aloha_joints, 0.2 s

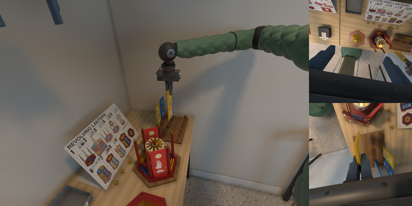R joints 73 85 -75 124 87 -89 -54, 577 -495 386, 1 0 -100, 100 6 1, 5. L joints 120 20 -94 89 -62 97 -110, 737 -64 747, 0 0 -100, 0 -100 0, 110. Torso joints 872. Base. Camera 350 162 710, 39 -79 -48, -92 -39 -9
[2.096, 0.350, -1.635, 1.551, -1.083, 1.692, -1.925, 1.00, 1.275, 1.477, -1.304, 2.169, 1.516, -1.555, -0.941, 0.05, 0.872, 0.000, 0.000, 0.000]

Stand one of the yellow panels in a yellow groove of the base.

[2.096, 0.349, -1.635, 1.550, -1.084, 1.692, -1.925, 1.00, 1.286, 1.442, -1.274, 2.256, 1.545, -1.603, -0.830, 0.00, 0.872, 0.000, 0.000, 0.000]
